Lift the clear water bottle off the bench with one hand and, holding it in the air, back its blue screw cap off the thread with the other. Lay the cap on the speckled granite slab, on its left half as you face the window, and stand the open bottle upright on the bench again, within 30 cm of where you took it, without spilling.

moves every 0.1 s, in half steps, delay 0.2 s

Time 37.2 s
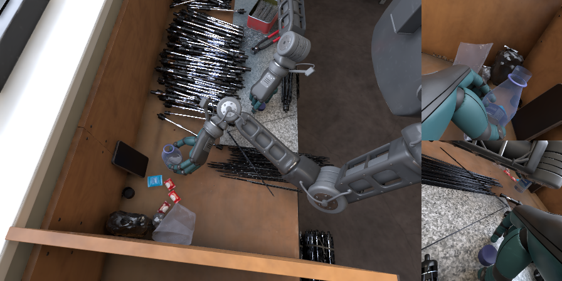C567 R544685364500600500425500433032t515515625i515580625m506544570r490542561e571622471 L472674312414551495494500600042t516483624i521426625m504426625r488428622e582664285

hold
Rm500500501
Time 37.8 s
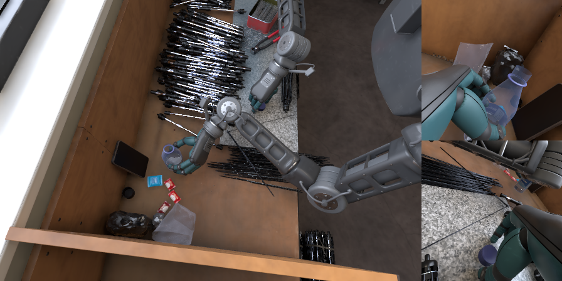C567 R544685364500600500425500433030t515516625i515578626m506544574r490540566e571622471 L472674312414551495494500600042t516483624i521426625m504426625r488428622e582664285

Lt500502500i500498500m500498500r500498500
Lt500503500i500496500m500496500r500496500
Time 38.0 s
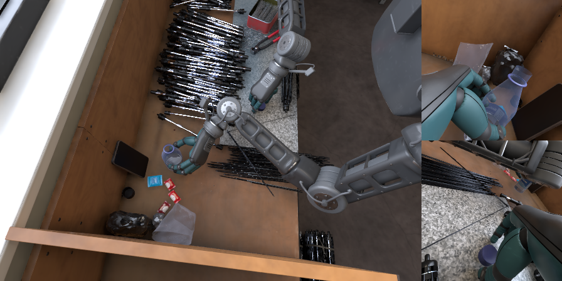C567 R544685364500600500425500433030t515516625i515578626m506544574r490540566e571622471 L472674312414551495494500600043t516483624i521425625m504425625r488428622e582664285

Lt500508500i500490500m500490500r500486500
Lt499519499i500478499m500480499r500475499
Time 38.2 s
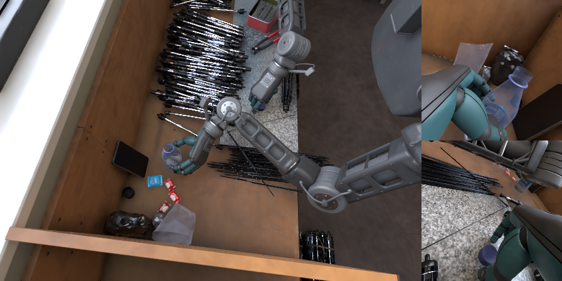C567 R544685364500600500425500433030t515516625i515578626m506544574r490540566e571622471 L472674312414551495494500600048t516487624i521423625m504424626r488427622e582664285

Lt499516500i500484500m500484500r500481499
Lt499507500i500493500r500491499
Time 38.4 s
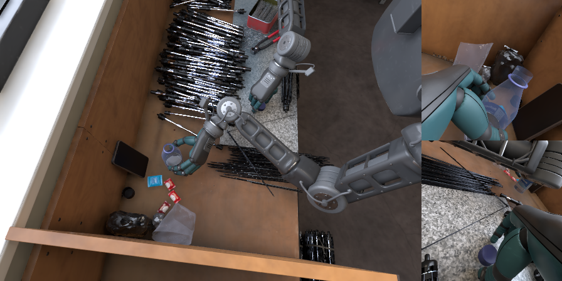C567 R544685364500600500425500433030t515516625i515578626m506544574r490540566e571622471 L472674312414551495494500600060t516491625i521417626m504417626r488418622e582664285

hold
Lt500498500
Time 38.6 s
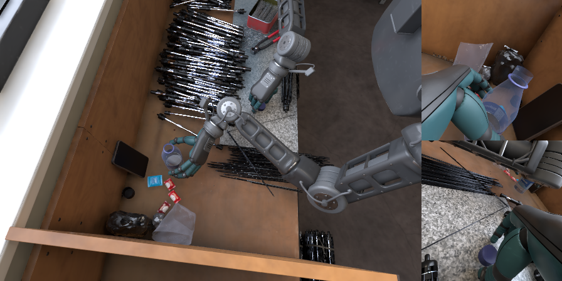C567 R544685364500600500425500433030t515516625i515578626m506544574r490540566e571622471 L472674312414551495494500600085t515504624i521404625m504405625r488404621e582664285

R500492500 L508494500
R500478500 L520484501
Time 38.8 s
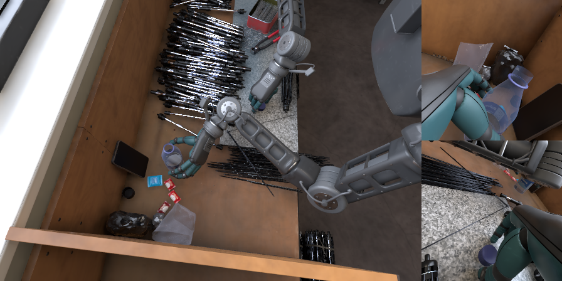C567 R544685364500600500425500433030t515516625i515578626m506544574r490540566e571622471 L472674312414551495494500600083t515503624i521405626m504404626r488404621e582664285

R500462502 L534472502
R500448502 L546460505
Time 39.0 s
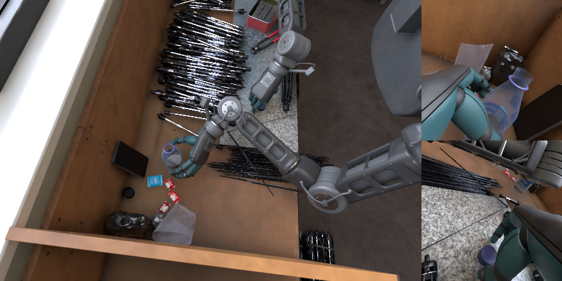C567 R544683364500600500425500433030t515516625i515578626m506544574r490540566e571622471 L474673312414551495494500600082t515502624i521405626m504404626r488404621e582664285

R498436508 L548444505
R497430516 L544430505e516506505
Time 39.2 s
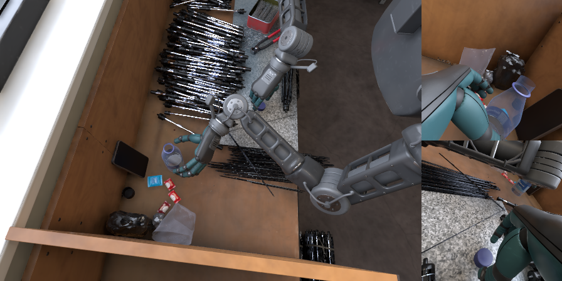C567 R544679365500600500425500433030t515516625i515578626m506544574r490540566e571620471 L478670313414551495494500600082t515502624i521405626m504404626r488404621e584665284

R495434522 L534426502e513508519
R495442522 L526432502
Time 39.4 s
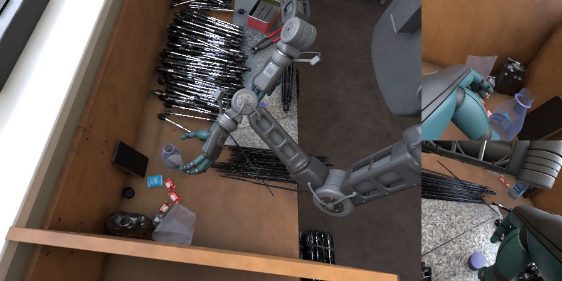C567 R544672366500600500425500433030t515516625i515578626m506544574r490540566e570617472 L483663313414551495494500600082t515502624i521405626m504404626r488404621e586666283

R495452518 L518442503
R495462514 L512452501
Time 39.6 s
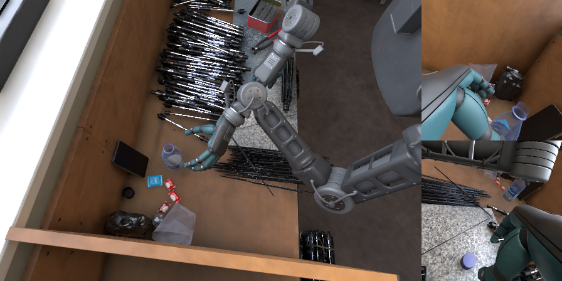C567 R544665368500600500425500433030t515516625i515578626m506544574r490540566e570613475 L486656313414552495494500600082t515502624i521405626m504404626r488404621e588667285

R497474510 L508468500
R500488506
